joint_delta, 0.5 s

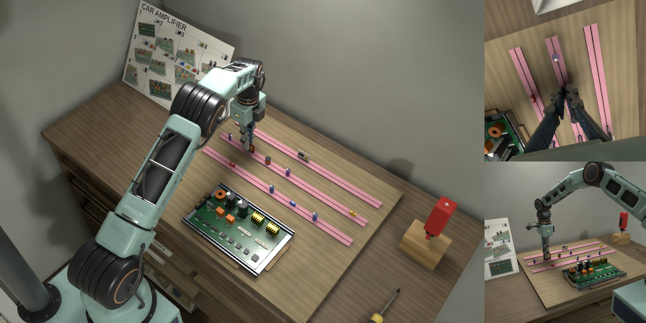R joints -7 59 14 63 -14 60 -68, 651 156 63, 0 0 -100, 100 -1 0, 6. Torso joints 381. Base. Camera -132 -469 1170, 49 41 -77, 63 -77 0

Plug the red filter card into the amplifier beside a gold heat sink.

R557352511704510446485494 B500500500
